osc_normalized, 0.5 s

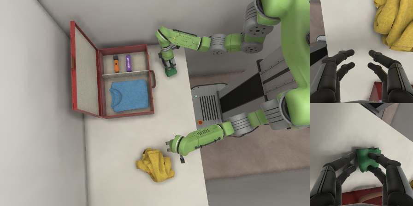R 424 -224 30, -14 37 -92, -33 86 39, 29, tips 18 -21 147, 18 24 146, -18 23 146, -18 -21 147. L 454 282 111, 0 0 -100, 100 9 0, 33, tips 18 25 147, 18 -25 147, -18 -25 147, -18 25 147. Base. Camera 565 253 1257, -2 -19 -98, -99 11 -1

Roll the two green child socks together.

[0.014, -0.045, 0.002, -0.073, -0.028, 0.002, 0.33, 0.000, -0.046, 0.001, 0.000, 0.012, 0.001, 0.000, 0.019, 0.001, 0.000, -0.046, 0.001, 0.000, 0.000, 0.000, 0.000, 0.000, 0.000, 0.47, 0.000, 0.000, 0.000, 0.000, 0.000, 0.000, 0.000, 0.000, 0.000, 0.000, 0.000, 0.000, 0.000, 0.000, 0.000]
